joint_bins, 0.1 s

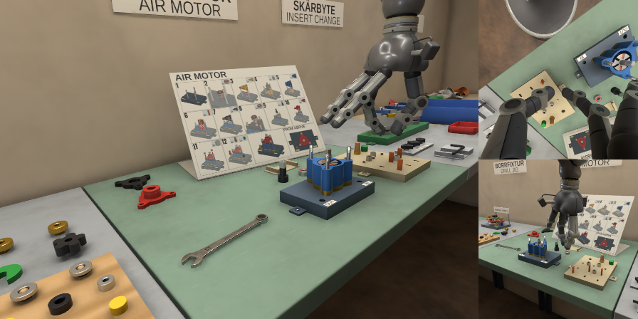R joints 59 47 36 120 -56 35 -52, 460 -192 126, 1 7 -100, 59 81 6, 13, tips 0 -19 176, 30 124 158, 0 17 178, -30 125 157. Torso joints 937. Base. Camera 180 424 250, 76 -58 -28, -62 -78 -7

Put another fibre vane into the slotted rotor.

133 133 130 125 122 131 101 21 128 128 128 128 128 128 128 128 128 128 128 128 128 128 128 128
